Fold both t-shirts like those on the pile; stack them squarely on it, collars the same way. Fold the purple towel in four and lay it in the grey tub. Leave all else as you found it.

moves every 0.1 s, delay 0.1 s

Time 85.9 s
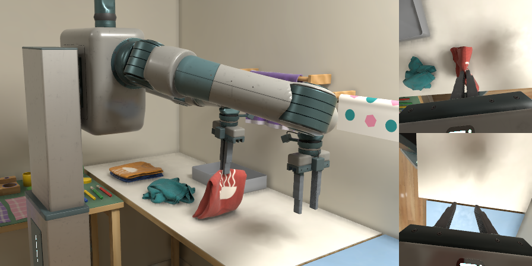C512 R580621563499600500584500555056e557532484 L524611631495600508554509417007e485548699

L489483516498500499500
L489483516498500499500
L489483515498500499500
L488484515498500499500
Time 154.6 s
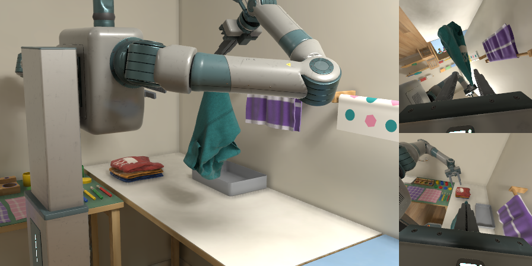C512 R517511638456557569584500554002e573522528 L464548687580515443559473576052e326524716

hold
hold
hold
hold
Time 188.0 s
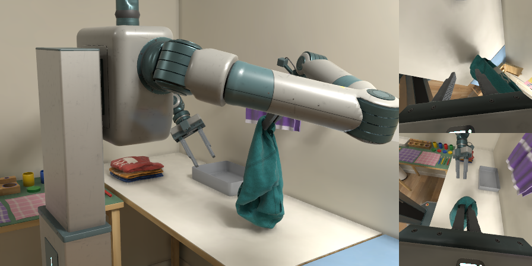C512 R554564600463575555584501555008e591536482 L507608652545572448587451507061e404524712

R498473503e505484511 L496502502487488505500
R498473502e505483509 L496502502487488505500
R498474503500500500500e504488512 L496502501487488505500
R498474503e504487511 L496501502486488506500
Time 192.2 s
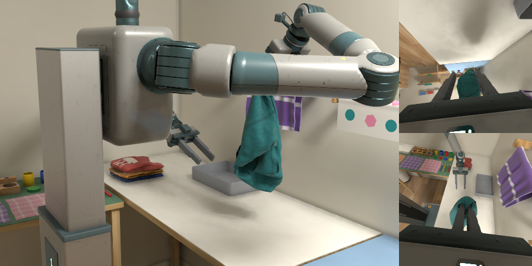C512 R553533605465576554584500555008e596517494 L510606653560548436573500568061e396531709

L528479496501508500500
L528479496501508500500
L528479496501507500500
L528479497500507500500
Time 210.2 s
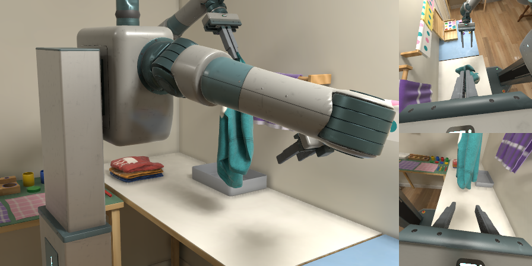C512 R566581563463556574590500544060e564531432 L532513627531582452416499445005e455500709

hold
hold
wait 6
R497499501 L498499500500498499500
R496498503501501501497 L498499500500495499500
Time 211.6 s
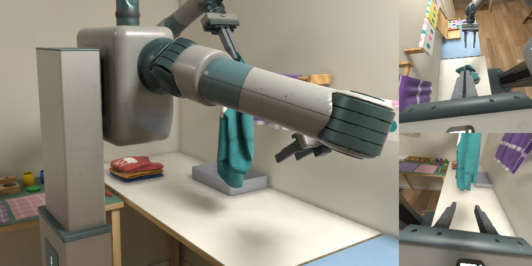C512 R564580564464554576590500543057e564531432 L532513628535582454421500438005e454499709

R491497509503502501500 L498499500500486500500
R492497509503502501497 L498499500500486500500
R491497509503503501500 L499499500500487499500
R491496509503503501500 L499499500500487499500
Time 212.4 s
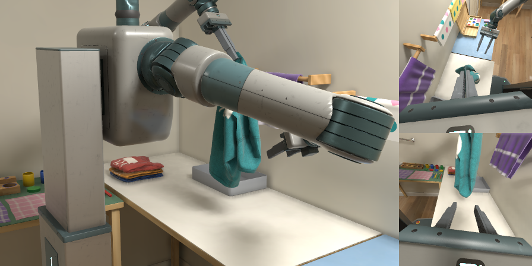C512 R559579570468548582593500537054e564534433 L532513627548582469446500416005e451493709

R492497509503502501497 L498499500500487500500
R491497508503503501500 L499499500500486500500
R491497509503503501500 L498499500500486500500
R491497508503503501500 L498499500500486500500
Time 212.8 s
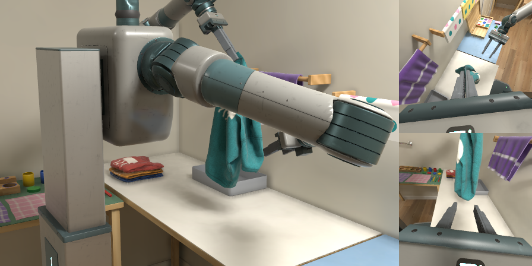C512 R557578574469545584594500534051e565535434 L532513627553582477460500408005e451489708

R491497508503503501500 L498499500500487500500
R492497508 L498499500500487500500
R493497507502502501500 L499499500500489500500
R494497506 L499499500500491500500
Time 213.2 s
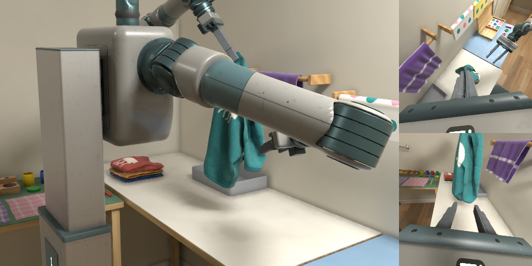C512 R554578576472541587595500531051e565537434 L532513627556582486476500403005e453484706

R495498504501501501500
L498499500
hold
hold
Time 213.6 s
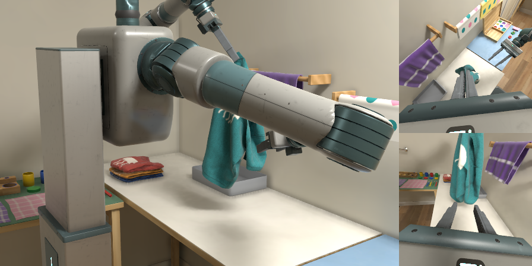C512 R553577578473540587595500530051e565538435 L533513627557582491484500401005e455482705

hold
hold
hold
hold
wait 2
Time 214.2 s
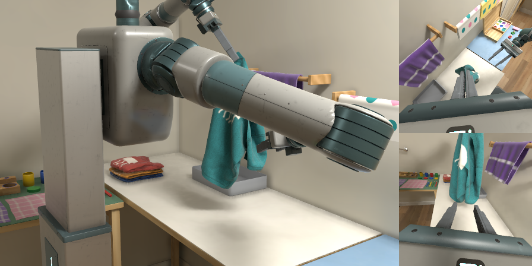C512 R553577578473540587595500530051e565538435 L532513627557582490484500401005e455482705

hold
hold
hold
hold
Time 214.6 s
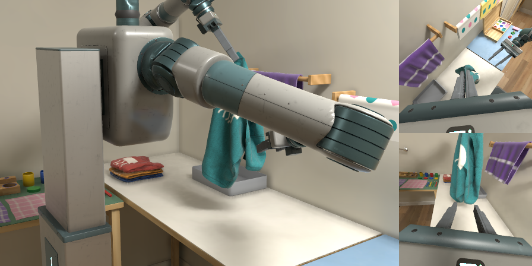C512 R553577578473540587595500530051e565538435 L532513628557582490484500401005e455482705

hold
hold
hold
hold
hold
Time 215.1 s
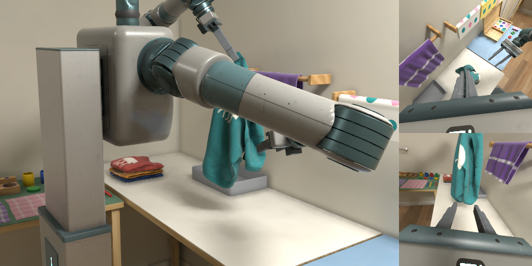C512 R553577578473540587595500530051e565538435 L532513628557582490484500401005e455482705

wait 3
R500501504500499500500e504503505
R502503509500498500507e507508511
R505506516500496500500e511515518
R507508521500495500510
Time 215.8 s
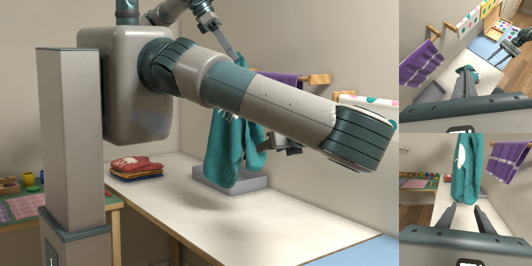C512 R553578580471540587595501531059e566538436 L532513627557582491484500401005e455482705

R508510524500495500500
R507511525501495499506
R505510525501495499500
R504510524500494499507
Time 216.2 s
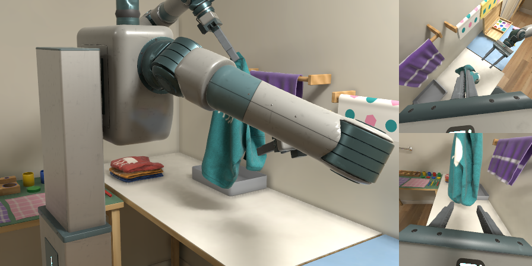C512 R556582588466539585593500537071e570546445 L533513628557582491484500401005e455482705

R502510525500494500500
R501511525500494500507
R498512526500494500500
R496512525500494499503
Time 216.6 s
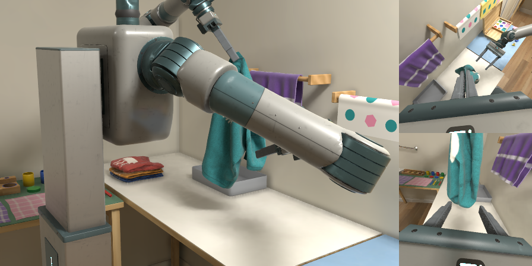C512 R558586597459539583590500544085e574554455 L532513628557582491484500401005e455482705

R492512524500495499500
R489512523500496500500e506514528
R487512523500498500500e506512526
R486511523
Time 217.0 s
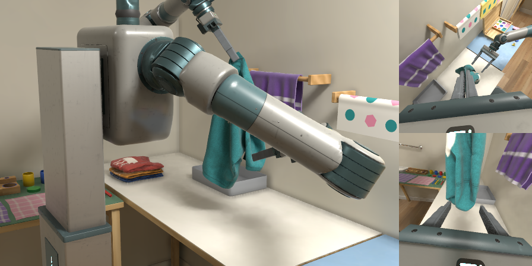C512 R555590605454539580587500550088e576560466 L532513628557582491484500401005e455482705

R486511523
R485510523
R485510523
R485510522
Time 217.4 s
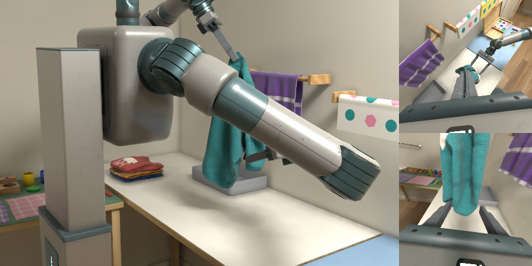C512 R550594614454539580586500550088e578564474 L532513628557582490484500401005e455482705

R487508519
R490506514
R494502508
hold
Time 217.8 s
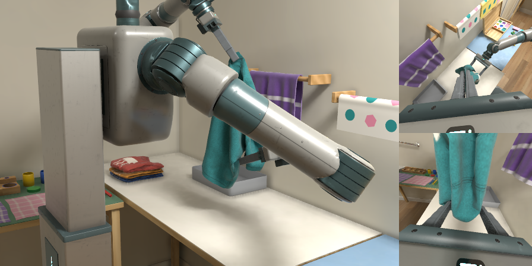C512 R547597620454539580587500550088e578568481 L532513628557582490484500401005e455482705

hold
hold
hold
hold
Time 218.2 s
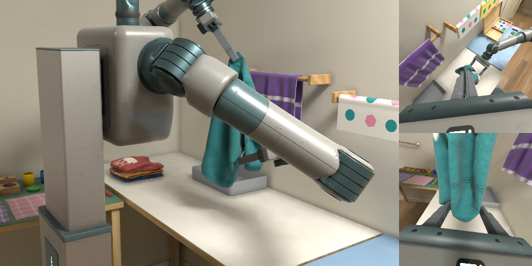C512 R546597621454539580587500550088e578568482 L532513628557582490484500401005e455482705

hold
R500500499
hold
hold
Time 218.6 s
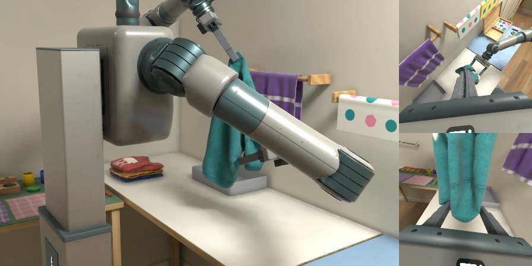C512 R546597620454539580587500550088e578568482 L532513628557582490484500401005e455482705

hold
hold
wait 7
R499499499500500500491
hold
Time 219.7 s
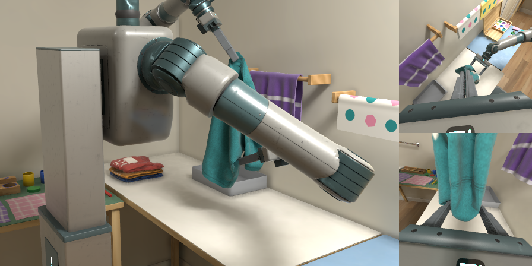C512 R547598620454539580587500550088e578568482 L532513628557582490484500401005e455482705

R498499500
hold
R498498500500500500490
R499498500500500500490
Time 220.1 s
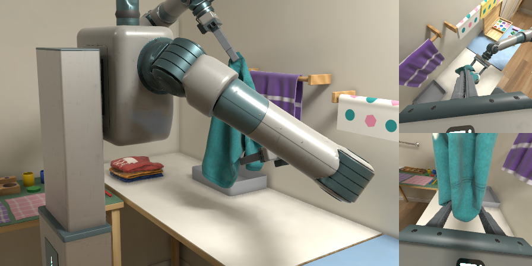C512 R546598620454539580587500550079e578568482 L532513628557582490484500401005e455482705

R499499500500500500493
hold
R499499500500500500493
R499499499
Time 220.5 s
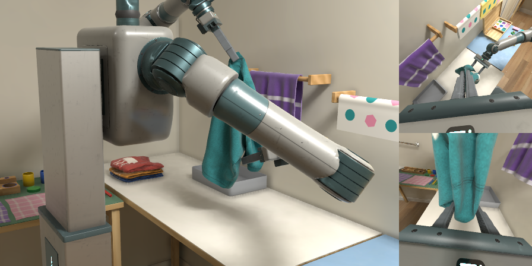C512 R546597621454539580587500550062e578568482 L532513628557582490484500401005e455482705

hold
hold
hold
hold
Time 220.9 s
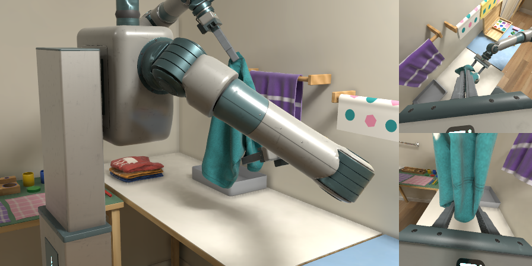C512 R546597621454539580587500550062e578568482 L532513628557582490484500401005e455482705

hold
hold
hold
hold
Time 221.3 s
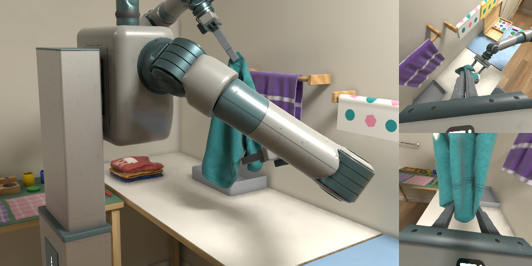C512 R546597620454539580587500550062e578568482 L532513628557582490484500401005e455482705

hold
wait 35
R499499500500500500490
R498499500500500500490
R498499500500500500492
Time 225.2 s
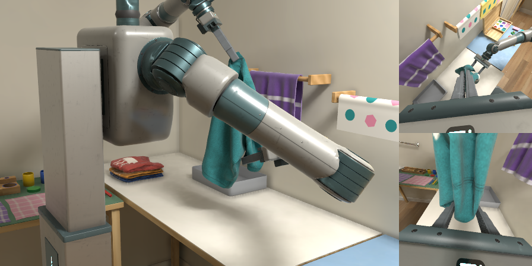C512 R546597620454539580587500550052e578568482 L532513628557582490484500401005e455482705

hold
hold
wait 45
R499499500501500500490
R499499500501500500490
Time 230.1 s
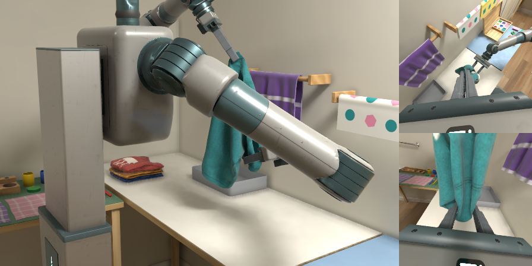C512 R546597621454539580587500550044e578568482 L532513628557582490484500401005e455482705

R498499500500500500490
hold
hold
hold
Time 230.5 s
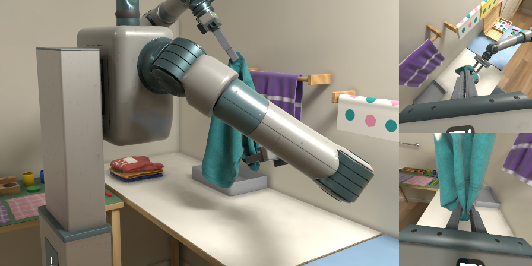C512 R546597621454539580587500550025e578568482 L532513628557582490484500401005e455482705

R499499500500500500484
hold
R499499500500500500495
hold
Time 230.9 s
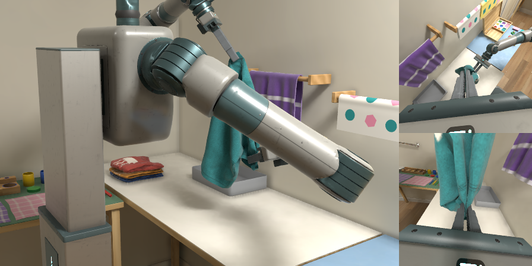C512 R546597621454539580587500550004e578568482 L532513628557582490484500401005e455482705

hold
hold
hold
hold
hold
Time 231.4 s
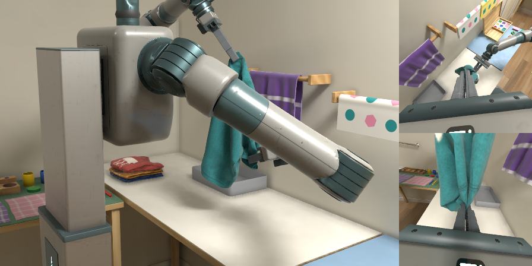C512 R546597621454539580587500550004e578568482 L532513628557582490484500401005e455482705

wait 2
R501497496499500499500 L499499501500501500500
R504494491498500498500 L499500502499502501500
R509490485497499497500e508482491 L498501505499505502500
R512488481495498496500e509478490 L498501506498507503500
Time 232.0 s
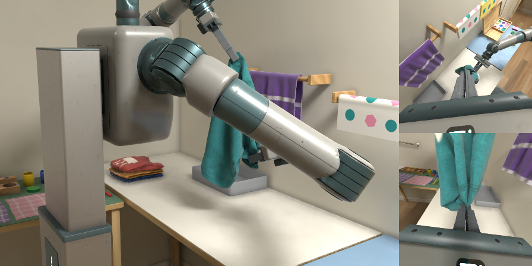C512 R547597620454540579587500550004e578567481 L532513628556582490483499401005e454482705

R515486479494498496500e509477489 L498501508498508503500
R515485478494498496500e508478489 L499501508497508504500
R515484478494498496500e508477489 L499503508497509504500
R514483478494498496500 L499503507497509504500
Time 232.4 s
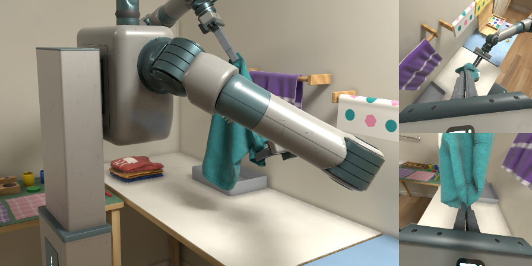C512 R552593613455547576586499551004e581559477 L532514631552584483474496403005e451486707

R514483479494498496500 L499502508498509504500
R513483479494498496500 L498502508498508504500
R513481480494498496500 L498502508499508503500e497507502
R513480480493498496500 L498503507500509502500
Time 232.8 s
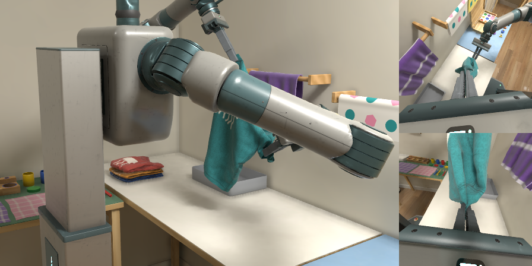C512 R557587606456554571585499553004e583551472 L532515634545586475464491407005e450491709

R514480480493499496500 L498504507502509500500
R513480481494499496500 L498504507503509500500
R513479481494500496500 L499504507503509499500
R512479482494500496500 L499503506503509500500
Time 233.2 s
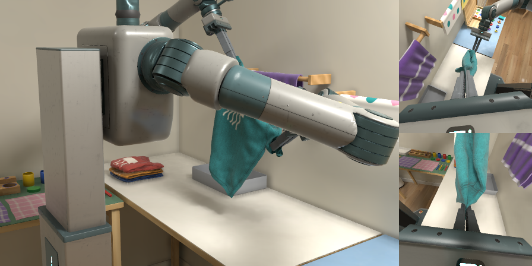C512 R562580599458562566584499554004e585544469 L532517636541587471454492411005e449493709

R512478482494500496500 L499504506502509500500
R511478483494500496500 L498504507503509500500
R511476484494500496500 L498505507503509499500
R510475485494500496500 L498504507503509499500
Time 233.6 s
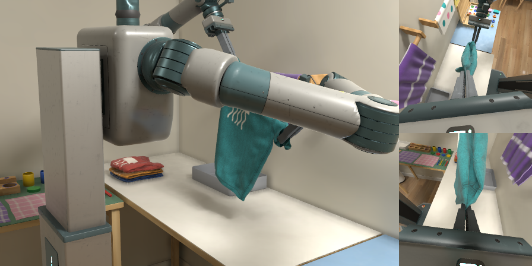C512 R567573592461568562584499554004e586537467 L532519639537587469445494417005e449495710

R510475485493499496500 L498504506502509500500
R509475485493499496500e505478502 L498504506502509500500
R509474486493500496500 L498505506503509500500
R508473486493500495500 L498505507503509500500
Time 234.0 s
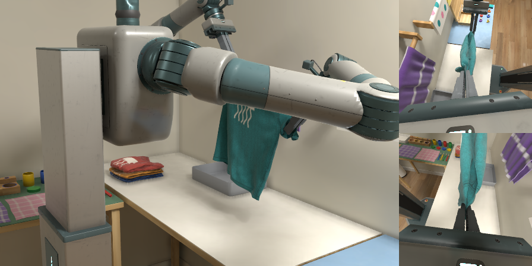C512 R570565587464575556584499555004e587530466 L532520641534588468436497423005e449497710

R506472487493500495500 L498504506502508500500
R506472488493500495500 L498504506502508500500
R506472489493500496500 L498504506502508500500
R506472490493500496500 L498504506502508501500
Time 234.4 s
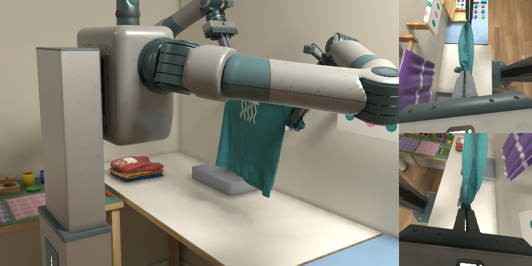C512 R573555583469581550584499555004e589522467 L532522643531589467428499430005e449499710

R505471490493499496500 L498504505501508501500
R504471491493499496500 L498504505501508501500
R504471492493499496500 L497505506502508500500
R503471493494500495500 L497504506502507500500
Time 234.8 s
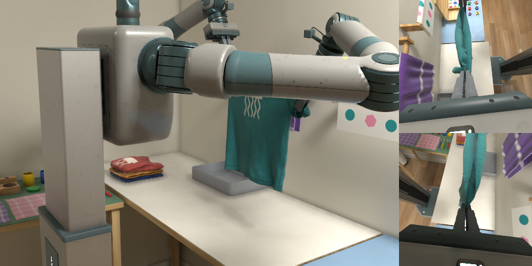C512 R576546579472586543584500555004e590516471 L532524645527590465422499438005e449501710

R503475494495500496500 L498504504502506500500
R501480495496500497500 L498502503501505500500
R500488496
hold
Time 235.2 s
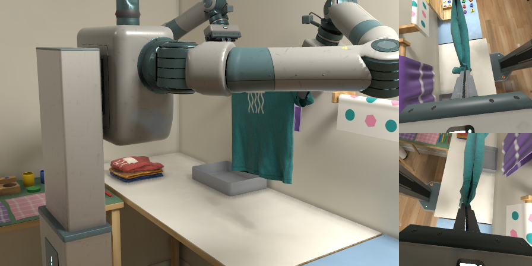C512 R577537577477590537583499555004e592510475 L531526647524590465417500444005e450502710

hold
hold
hold
hold
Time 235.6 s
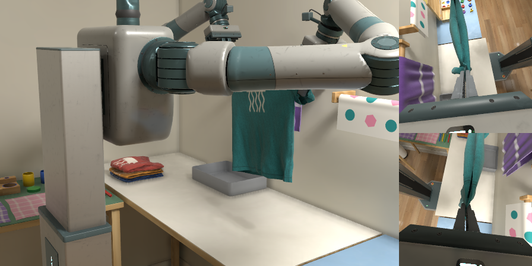C512 R577536577477591536584500555004e592509475 L531526647524590465416500445005e450503710

hold
hold
hold
hold
hold
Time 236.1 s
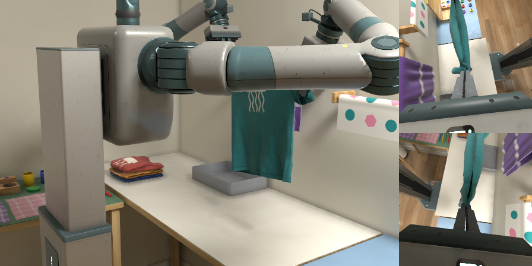C512 R577536577477591536584500555004e592509475 L531526647524590465417500445005e450503710

hold
hold
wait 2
R501502501500500499500 L501501501501500500500
R504505503500500498500 L504504503502500499500
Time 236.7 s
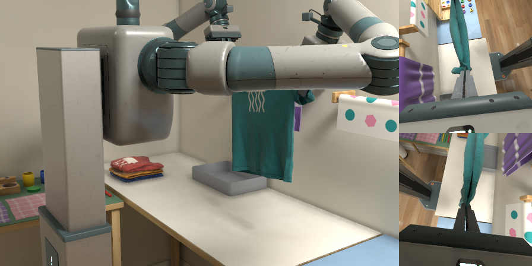C512 R577536577477591536584500555004e592509475 L531526647524590465417500445005e450503710

R508510506501501497500 L507507506503499498500
R510513508502501496500e500503500 L510509508503499497500
R512515509502501496500e500505501 L511510508503499497500e501502500
R512515509502501495500 L512511508504499497500e502503500
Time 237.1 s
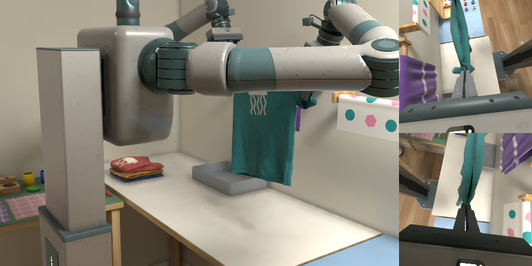C512 R580540579480591537584496554004e592510476 L534529649526591467417504444005e450504710

R512515509502501495500 L512510508504499497500
R512517508502501495500 L512512508504499496500
R512516509502501495500 L513512509504499496500
R512516509502502495500 L513511508504499496500
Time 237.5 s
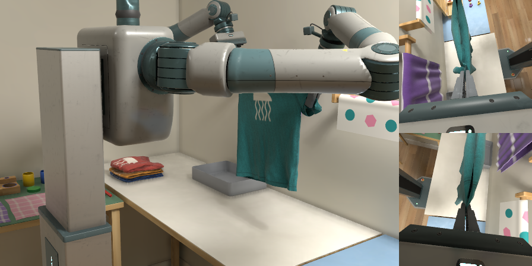C512 R585546583486591539584491553004e592512476 L539533652530591471418509444005e451505710

R512515509502502495500 L512511508504499497500
R512516508502501495500 L512512508504499497500
R512516508502501495500 L512513508503499497500
R512515508502501495500 L512513508503499496500
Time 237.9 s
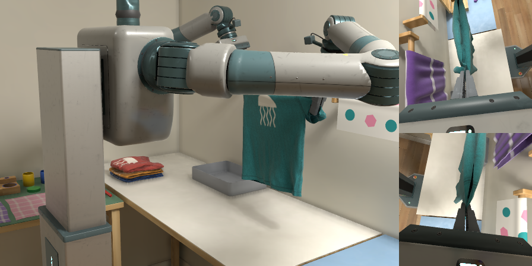C512 R589552586491591541584485552004e592515477 L544537655534591476419515443005e452507710

R512515509502501496500 L512512509504499496500
R512516508502501496500 L511512509504499496500
R512516508502501495500 L512512508504499497500
R512516508502502495500 L512513508503499497500
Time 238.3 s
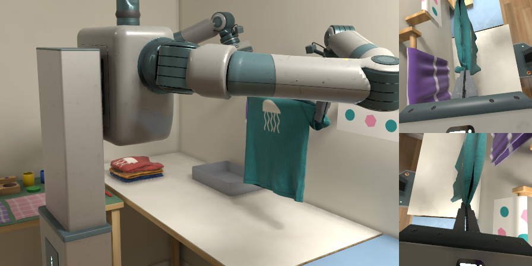C512 R594558589496590543584480551004e593518478 L549542659538590480420521443005e453510710

R512516508502501495500 L512513508504499497500
R513516508502501495500 L512514509504499497500
R512516508502501495500 L512514509504499497500
R512516508501501495500 L512513509504499497500
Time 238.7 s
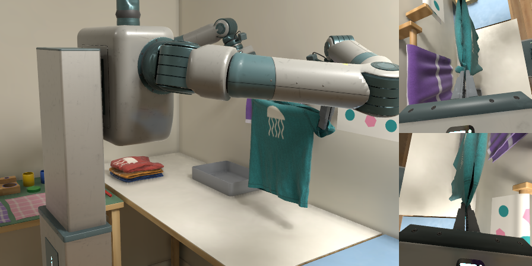C512 R599564592502590545583474549004e593521479 L553547661541590484422526443005e454513710

R512515508501501496500 L511513509504499497500
R512515508501501496500 L511514508504499497500
R512515508501501496500 L511515508503498497500
R512516508501501495500 L512515508503498497500e503505499
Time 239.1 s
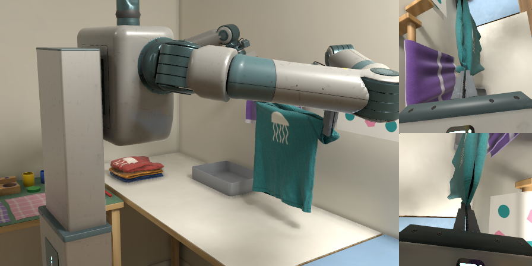C512 R603570595506589545582470548004e593524481 L558553665544589488423531444005e455515709

R512515508501501495500 L512514508504499497500e503506499
R512516508501502495500 L512514508504499497500
R512516508502502496500 L512515508504499497500
R512516508502501496500 L512515508504499497500
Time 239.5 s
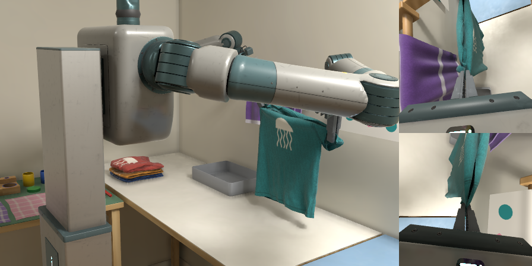C512 R608575598512588546581465546004e593527483 L563558668547588492425535444005e456517709

R512516507501501496500 L511516509504499497500
R511515507501501495500 L511515508504499498500
R509512506 L509513507503499498500
R507509505501501497500 L507509505
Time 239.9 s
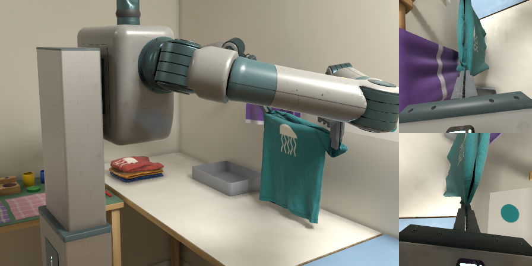C512 R612581601516587547580460545004e593531485 L567564670550587497427540445005e457521708

R504505503 L503505503
L501501501501500499500
R499499499500500499500
hold
